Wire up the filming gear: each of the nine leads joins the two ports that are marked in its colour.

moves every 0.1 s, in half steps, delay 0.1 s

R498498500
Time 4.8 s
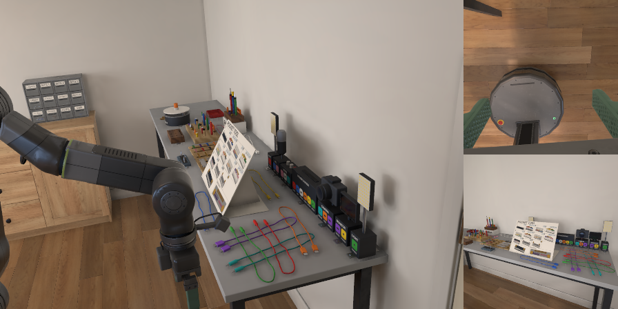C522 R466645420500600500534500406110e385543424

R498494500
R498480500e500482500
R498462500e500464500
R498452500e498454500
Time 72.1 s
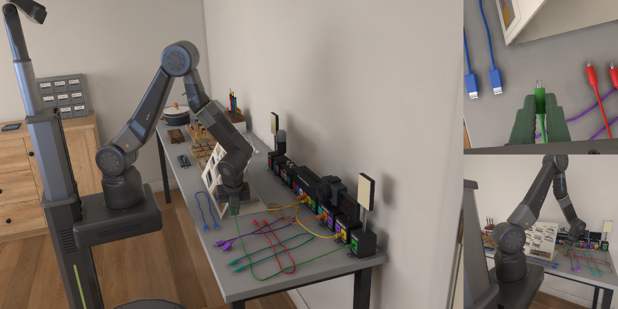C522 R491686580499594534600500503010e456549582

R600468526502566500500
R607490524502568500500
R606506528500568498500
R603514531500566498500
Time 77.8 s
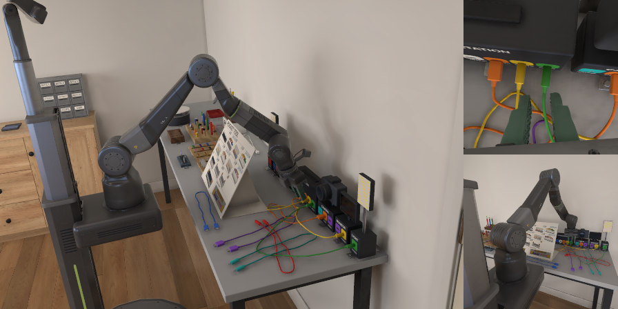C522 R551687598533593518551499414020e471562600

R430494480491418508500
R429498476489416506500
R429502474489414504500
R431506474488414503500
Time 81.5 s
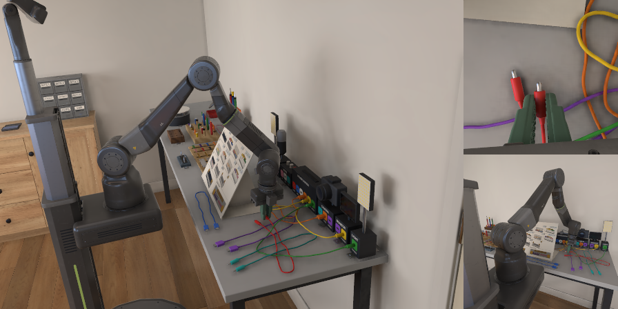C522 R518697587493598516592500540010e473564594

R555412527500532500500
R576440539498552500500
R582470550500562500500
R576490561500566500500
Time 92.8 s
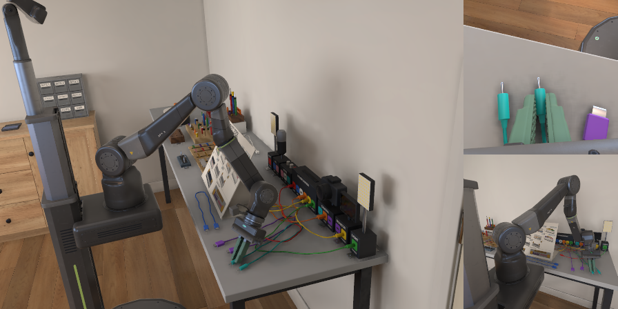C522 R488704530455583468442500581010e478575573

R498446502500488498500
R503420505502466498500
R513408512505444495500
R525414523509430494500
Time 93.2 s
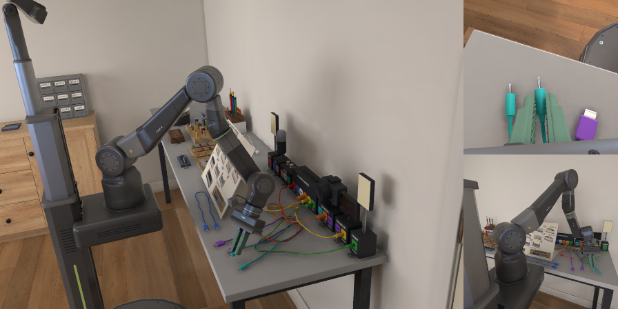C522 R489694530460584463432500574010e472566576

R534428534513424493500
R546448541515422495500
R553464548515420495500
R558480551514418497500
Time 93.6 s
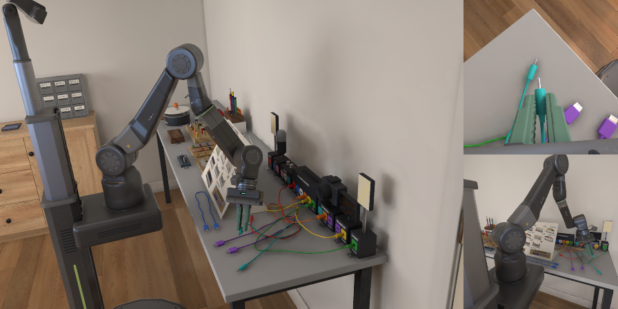C522 R497679537487589456404500527010e458550584

R560488551512418499500
R562496550509420502500
R562502550506420501500
R562508550502420500500
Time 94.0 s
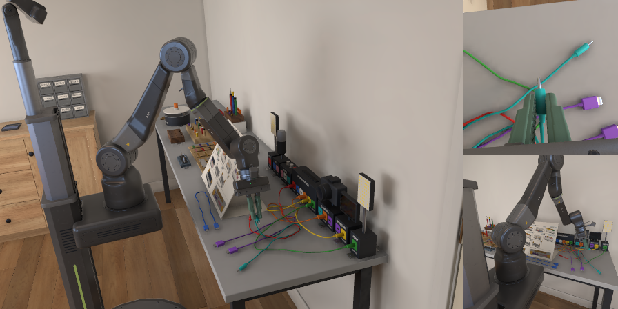C522 R510676547512592464406500467010e454547588

R561510548500422498500
R562514550497424497500
R559516549497426495500
R555516546496432493500
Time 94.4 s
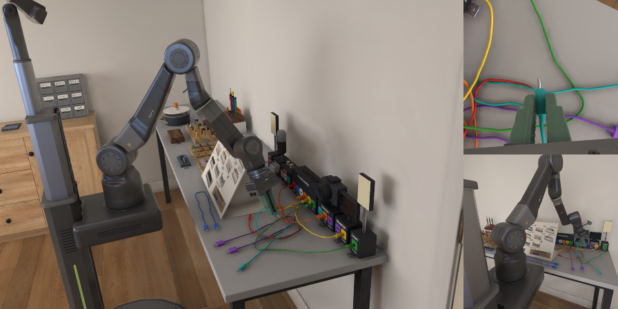C522 R524678558531592477439500420010e457549590

R550516543496440491500
R543516538496448491500
R536514533498454490500
R531514532498458490500
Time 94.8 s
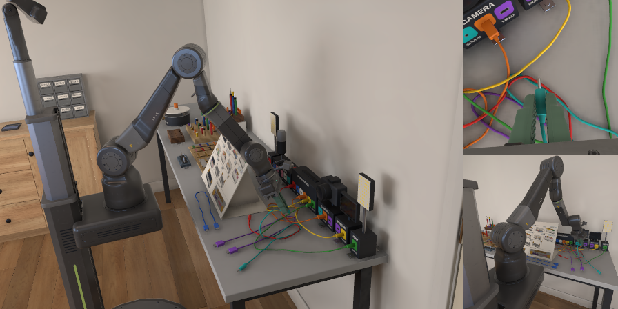C522 R535682567544590491480500402010e462553591

R532514534498460492500
R534518536500460492500
R535522540502462489500
R536528543504470489500
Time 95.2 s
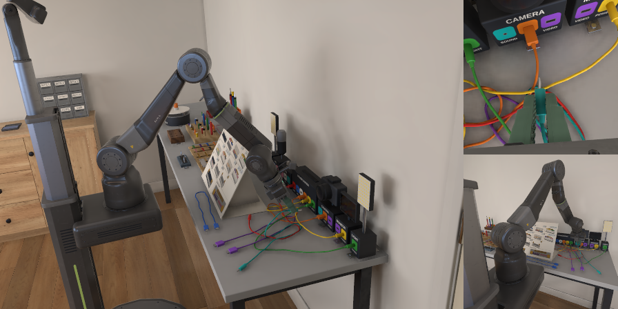C522 R543686574550586505510499401010e466557590

R533532542502478489500
R524534528501488494500
R513530512
R503516503
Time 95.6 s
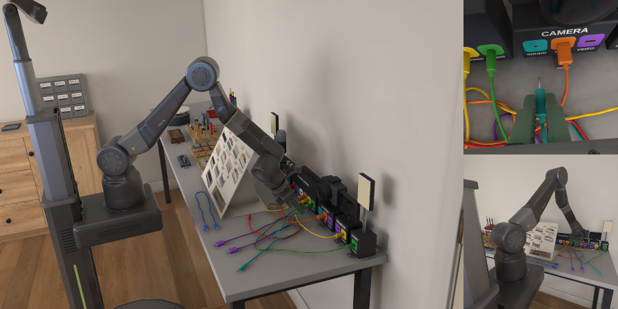C522 R550693582554583514526499404010e472564589

R498504502
hold
hold
R511498504502500498500
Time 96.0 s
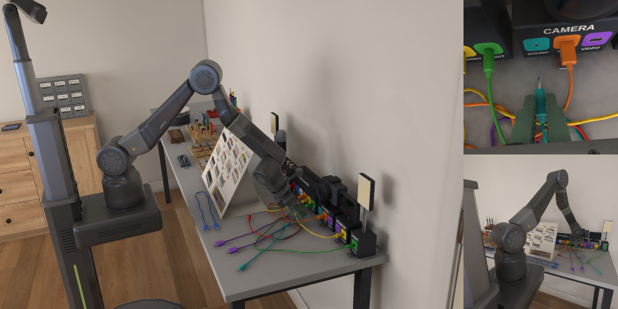C522 R551696582554583515527500404010e474566589

R526498509
R531500510
R529498510
R522498508
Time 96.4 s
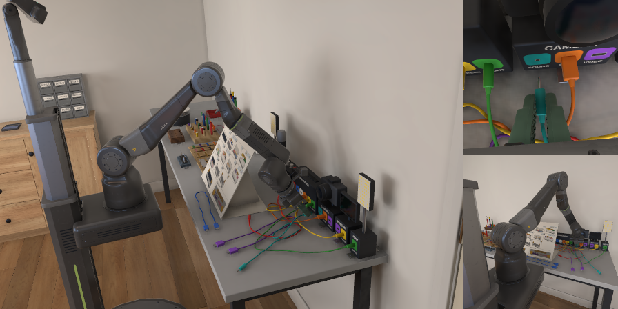C522 R557696584555582515527500404010e476568590

R518496506500500498500
R513496505
R513496505
R511498504
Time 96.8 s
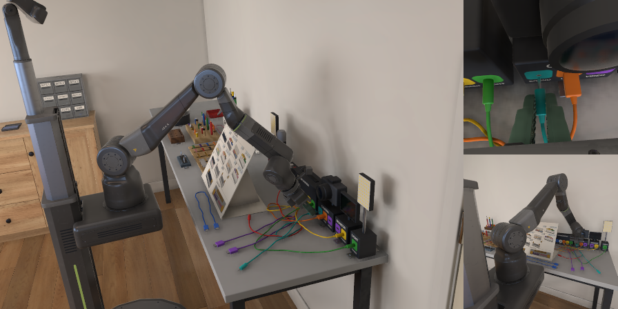C522 R561696585555582515527500404010e477570591

R509500504
R509498504
R505496503
hold
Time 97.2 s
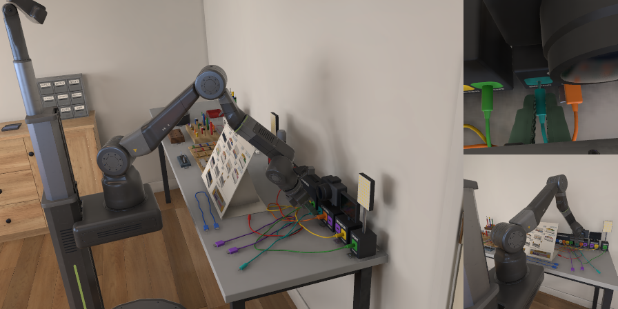C522 R562696585555582515527500404010e478571592

hold
R509496504
R516496507
R520496506
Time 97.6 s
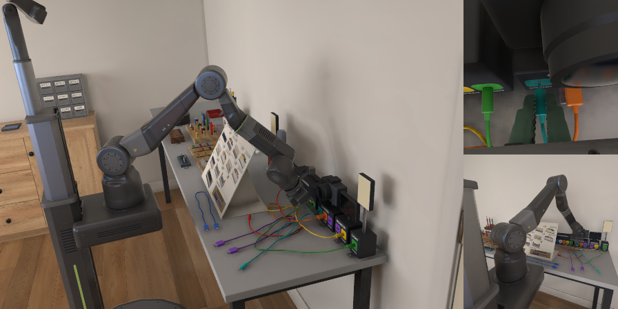C522 R563696585555582515527500404010e478572592

R522496508
R526496509
R528496508
hold
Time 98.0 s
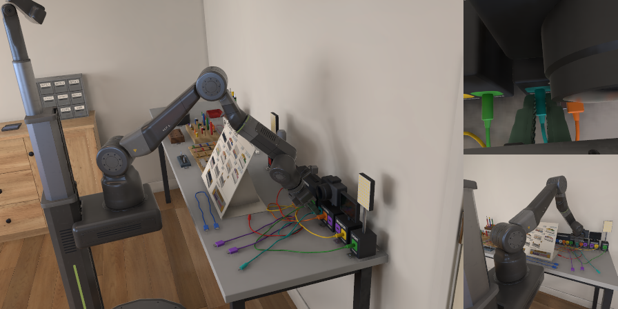C522 R564696586553583515527500404010e479573593

hold
R509496502
R498496498
R494496499
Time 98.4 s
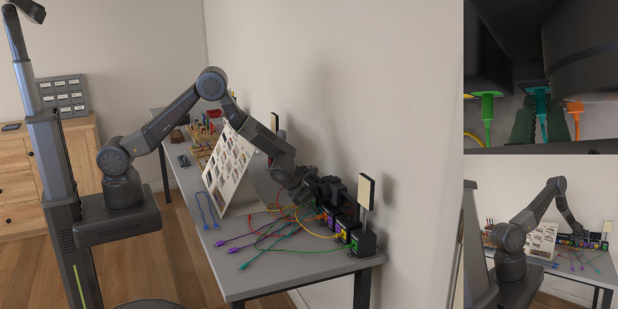C522 R564696586554583515527500404010e479573593

hold
hold
R496496501500500500510
hold
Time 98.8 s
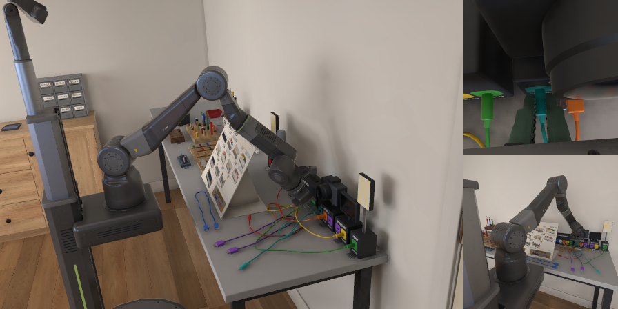C522 R564696586555582515527500404010e479572593

hold
hold
hold
hold
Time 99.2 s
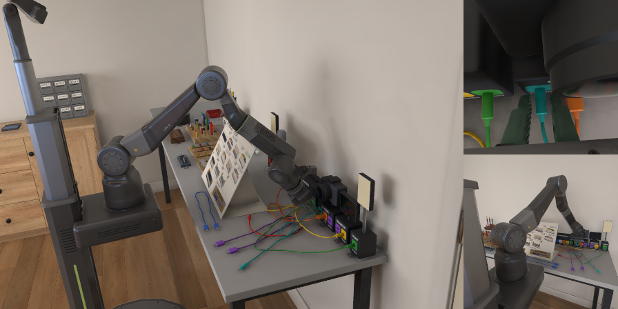C522 R564696586555582515527500404020e478572593

R498494500
R492474500
R483456496500502500500
R463466481499516506500
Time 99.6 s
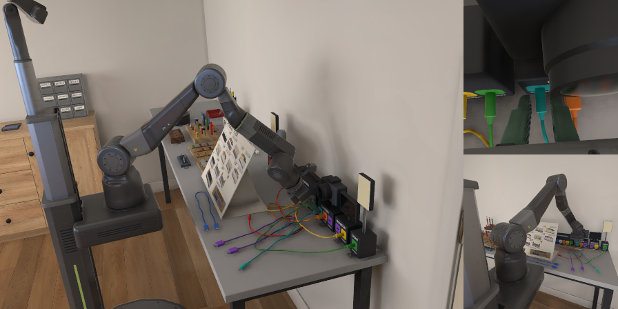C522 R563692585555582515526500404020e477570593

R450486466497532513500
R447496462497540517500
R448498460500544518500
R447496452500548520500
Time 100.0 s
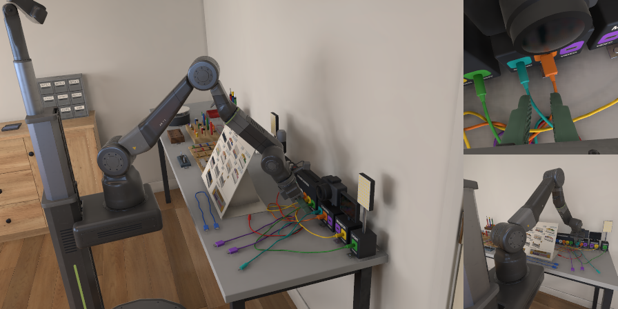C522 R553689578549587502504501400020e472564594

R441494445503556522500
R434492438505564523500
R431490435509570523500
R429490433510576520500
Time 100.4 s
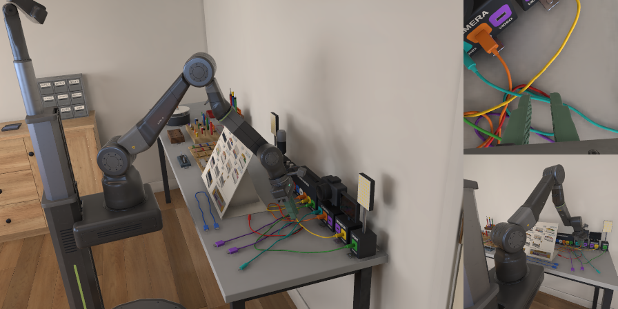C522 R540688566531594488461501408020e470560593

R429490433512578518500
R430488433513578514500
R433488435512580508500
R433490435507580505500
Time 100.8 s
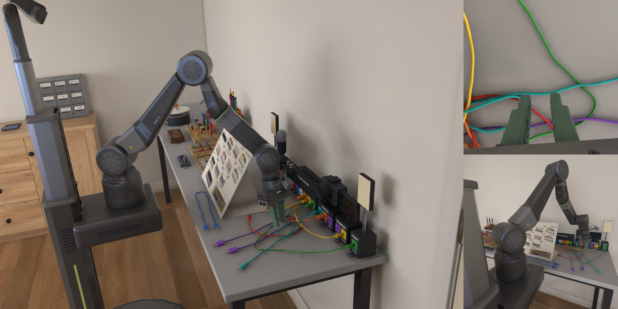C522 R526686551511598485417501444020e466557586

R433492435505578503500
R435494434502578502500
R435500434498578500500
R431508435496578501500
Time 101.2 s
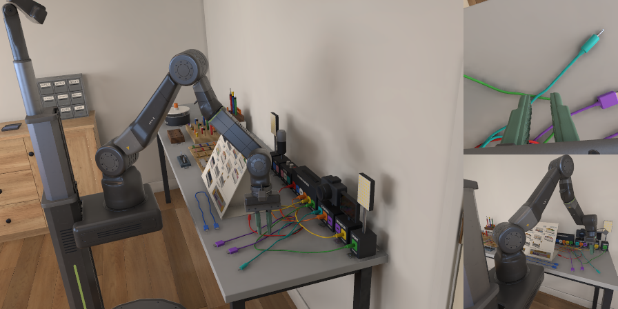C522 R512685537501599485400501500020e462555577

R432514439496576501500
R438522450496568501500
R449528464498556500500
R469528480500540500500
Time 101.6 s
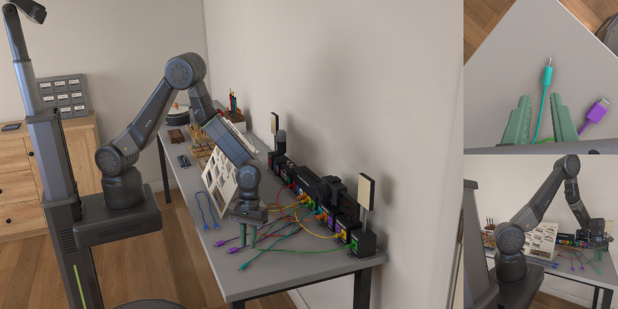C522 R498689525491598485414500551020e461556569

R484524491500526500500
R494514499500514500500
hold
hold
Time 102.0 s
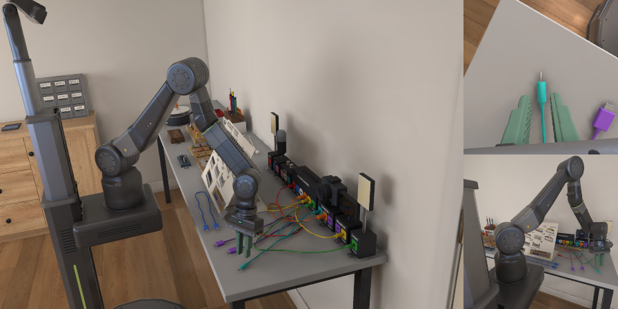C522 R495694523489599487424500565020e462560565

R497516503500506500500
R495534503500512500500
R497544503
R498540502
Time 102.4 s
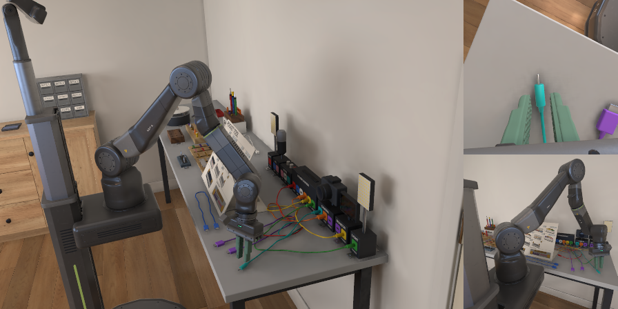C522 R495699523488599488428500569020e464562564

R498530502
R498518500
R498508500
hold
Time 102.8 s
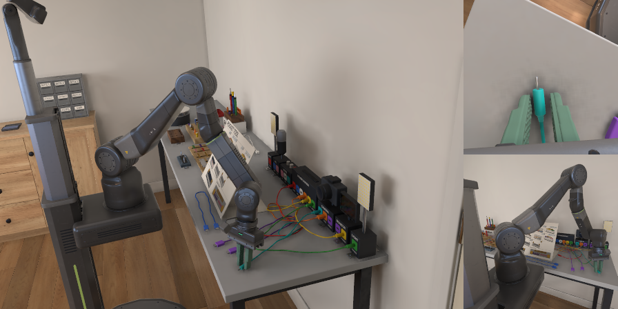C522 R495705523488599488428500569020e468567562

hold
hold
R498498500500500500480
hold
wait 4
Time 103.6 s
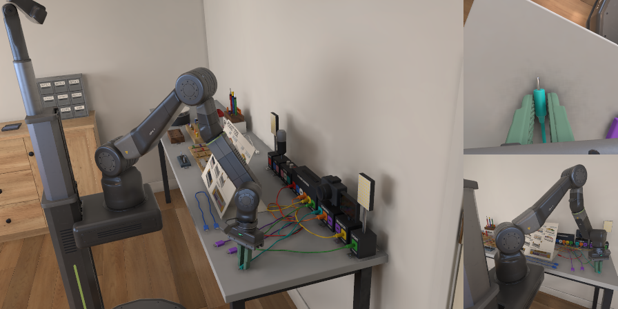C522 R495705523488599488428500569011e468567562

hold
hold
R498474502
R499446506
R509418523500500498500
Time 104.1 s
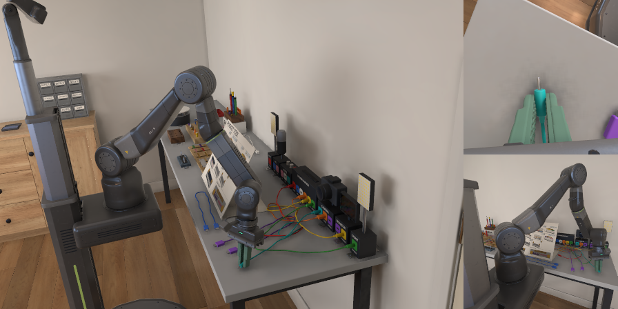C522 R495701523488599488428500569010e467566563

R521408542
R539418567502500498500
R553442585
R561464595504500499500
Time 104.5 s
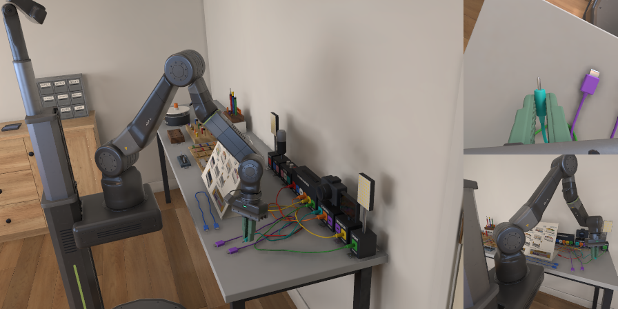C522 R501684534490599488428501569010e460555572

R566478600503500497500
R564488601503500497500
R564494601503496497500
R562498601503480497500
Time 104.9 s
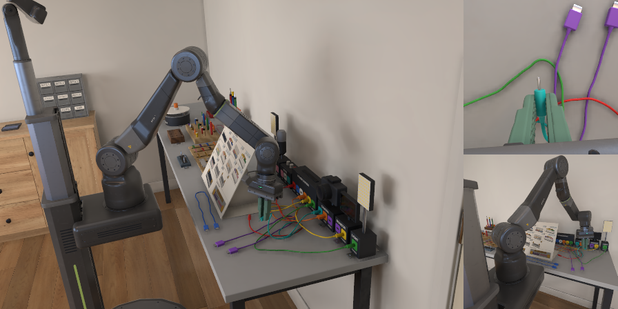C522 R516680555491599490427500569010e463554585

R561502602502464498500
R558504598502450500500
R557506594500440500500
R553508593500434498500
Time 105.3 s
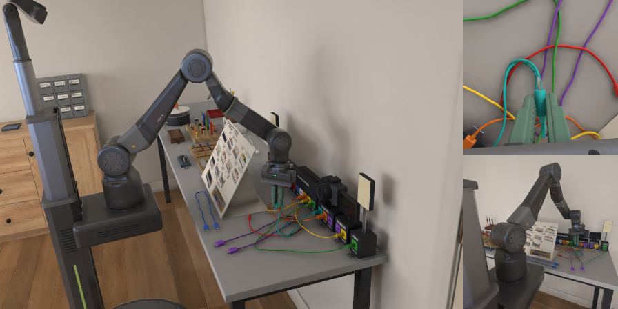C522 R529681577494599489410500544011e467558597

R550506592500430498500
R544508589500428500500
R538510590500428500500
R527510590500426498500
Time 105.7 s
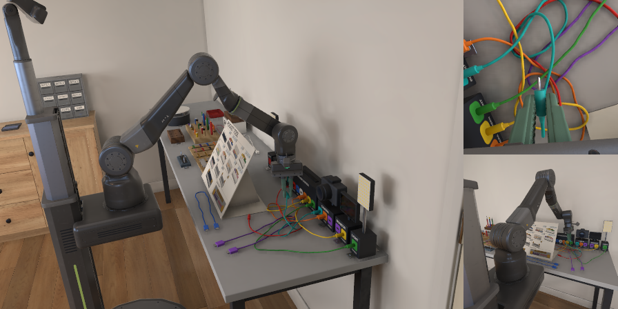C522 R540683596501599487400500493011e471563608

R517510590500424498500
R505510591498424498500
R499510592498424498500
R493512591500424498500
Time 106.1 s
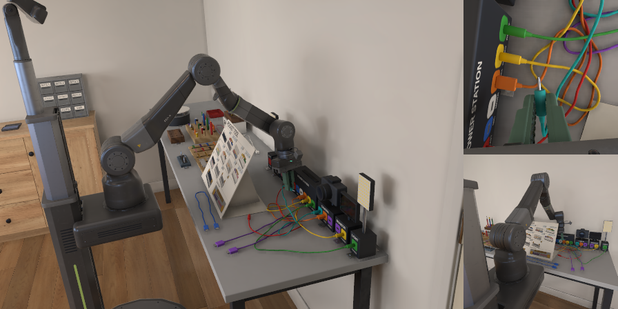C522 R544686616509599488420500441011e471565619

R488514588500424498500
R484512587500424498500
R480512588500424498500
R478514589500424498500
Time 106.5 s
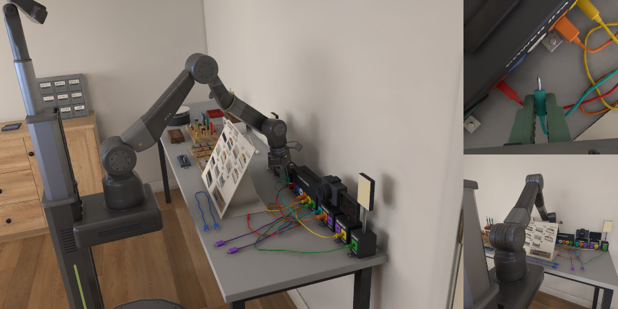C522 R541689636516599494465500406011e468565628

R477518585500426498500
R480518570500432498500
R484518550500444500500
R494520528500466500500
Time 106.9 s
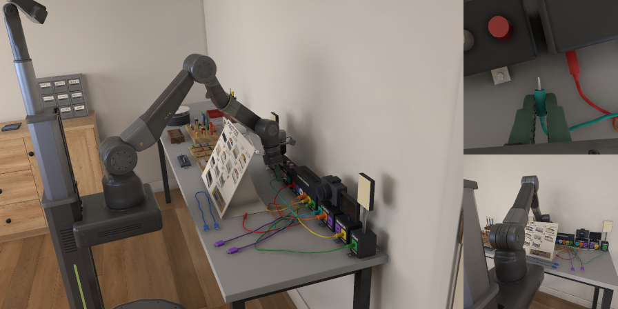C522 R537693652518598502517499401011e465567636

R503524512
R502516502502498500500
hold
hold
